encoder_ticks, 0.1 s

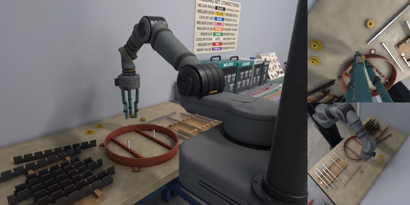R joints -4 14 52 69 -19 70 -28, 670 -66 79, -2 0 -100, 0 -100 0, 34. Torso joints 792. Base. Camera -123 482 440, 72 -63 -30, -66 -75 -1
2003,2202,2644,2837,1828,2842,1724,34,792,0,0,2048

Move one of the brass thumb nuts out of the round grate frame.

2010,2195,2716,2789,1843,2800,1735,0,792,0,0,2048
